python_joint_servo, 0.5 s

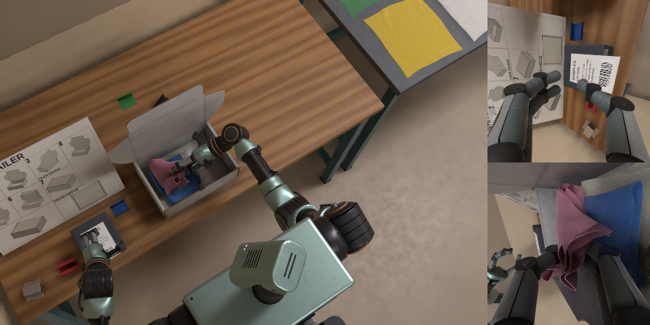R joints 18 0 72 61 -82 92, 550 -39 874, 14 86 -49, -3 -49 -87, 0, tips 0 -8 146, 12 5 147, -12 6 148. L joints -17 39 138 28 -72 26, 450 271 977, 64 -15 -76, -76 1 -65, 22, tips 0 21 145, 12 -19 147, -12 -19 146. Torso joints 761. Base. Camera -24 190 2476, 28 -25 -93, -55 -84 6
right.servo_j([0.321, 0.007, 1.263, 1.058, -1.436, 1.606])
right.gripper.move(0.000)
right.move_thumb(0.000, -0.008, 0.146)
right.move_index(0.012, 0.005, 0.147)
right.move_middle(-0.012, 0.006, 0.148)
left.servo_j([-0.294, 0.677, 2.407, 0.494, -1.251, 0.455])
left.gripper.move(0.022)
left.move_thumb(0.000, 0.021, 0.145)
left.move_index(0.012, -0.019, 0.147)
left.move_middle(-0.012, -0.019, 0.146)
torso.move(0.761)
base.move(0.000, 0.000, 0.000)

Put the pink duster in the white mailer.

right.servo_j([0.269, 0.004, 1.337, 1.015, -1.445, 1.676])
right.move_thumb(0.000, 0.016, 0.132)
right.move_index(0.012, -0.011, 0.137)
right.move_middle(-0.012, -0.015, 0.137)
left.gripper.move(0.023)
